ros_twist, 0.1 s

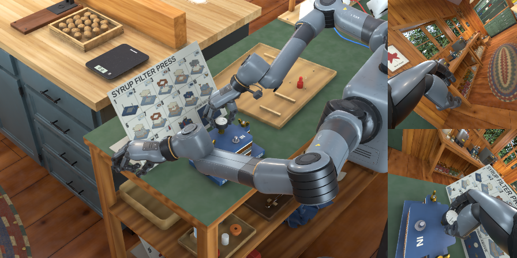R 529 86 152, 0 0 -100, 75 67 -1, 35, tips 16 21 123, 26 72 125, 6 71 124, -13 42 56. L 548 507 269, 38 24 -89, -77 -45 -46, 40, tips 17 -18 124, 26 -75 125, 6 -75 124, -13 -40 66. Base. Camera -220 1238 1294, 46 -61 -65, -81 -58 -3

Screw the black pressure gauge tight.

right_twist: {linear: {x: -0.003, y: 0.000, z: 0.000}, angular: {x: -0.01, y: -0.03, z: -0.71}}
right_gripper: {position: 0.020}
right_thumb: {thumb_x: 0.000, thumb_y: 0.000, thumb_z: 0.000}
right_index: {index_x: 0.000, index_y: 0.000, index_z: 0.000}
right_middle: {middle_x: 0.000, middle_y: 0.000, middle_z: 0.000}
right_ring: {ring_x: 0.000, ring_y: 0.000, ring_z: 0.000}
left_twist: {linear: {x: 0.000, y: 0.000, z: 0.000}, angular: {x: 0.00, y: 0.00, z: 0.00}}
left_gripper: {position: 0.040}
left_thumb: {thumb_x: 0.000, thumb_y: 0.000, thumb_z: 0.000}
left_index: {index_x: 0.000, index_y: 0.000, index_z: 0.000}
left_middle: {middle_x: 0.000, middle_y: 0.000, middle_z: 0.000}
left_ring: {ring_x: 0.000, ring_y: 0.000, ring_z: 0.000}
cmd_vel: {linear: {x: 0.000, y: 0.000}, angular: {z: 0.00}}
